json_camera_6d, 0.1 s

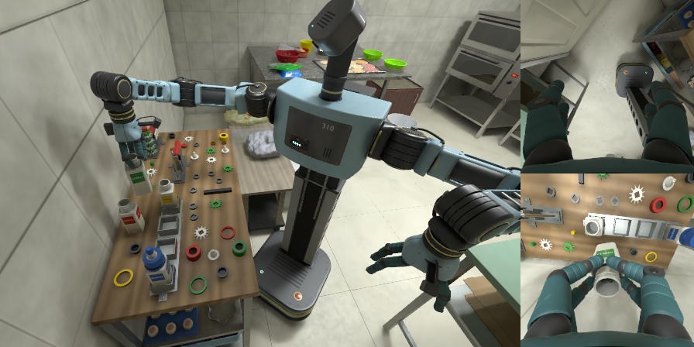R -375 -48 730, -5 74 67, 29 65 -70, 2, tips 19 -12 127, 19 6 125, -19 25 131, -19 -24 131. L 307 225 503, -4 75 66, -83 -40 39, 112, tips 19 66 131, 19 -66 131, -19 -66 131, -19 66 131. Base. Camera 1628, 5 -75 -66
{"right": {"position": [-0.375, -0.048, 0.730], "rotation": [0.955, -0.157, 0.253, 0.293, 0.650, -0.701], "gripper": 0.002, "thumb": [0.019, -0.012, 0.127], "index": [0.019, 0.006, 0.125], "middle": [-0.019, 0.025, 0.131], "ring": [-0.019, -0.024, 0.131]}, "left": {"position": [0.307, 0.225, 0.503], "rotation": [-0.557, 0.534, -0.635, -0.829, -0.398, 0.392], "gripper": 0.112, "thumb": [0.019, 0.066, 0.131], "index": [0.019, -0.066, 0.131], "middle": [-0.019, -0.066, 0.131], "ring": [-0.019, 0.066, 0.131]}, "base": [0.000, 0.000, 0.000]}

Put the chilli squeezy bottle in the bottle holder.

{"right": {"position": [-0.326, -0.004, 0.725], "rotation": [0.977, -0.104, 0.187, 0.209, 0.655, -0.727], "gripper": 0.001, "thumb": [0.019, -0.011, 0.127], "index": [0.019, 0.005, 0.125], "middle": [-0.019, 0.006, 0.125], "ring": [-0.019, -0.004, 0.124]}, "left": {"position": [0.307, 0.225, 0.503], "rotation": [-0.557, 0.534, -0.636, -0.829, -0.399, 0.391], "gripper": 0.112, "thumb": [0.019, 0.066, 0.131], "index": [0.019, -0.066, 0.131], "middle": [-0.019, -0.066, 0.131], "ring": [-0.019, 0.066, 0.131]}, "base": [0.000, 0.000, 0.000]}
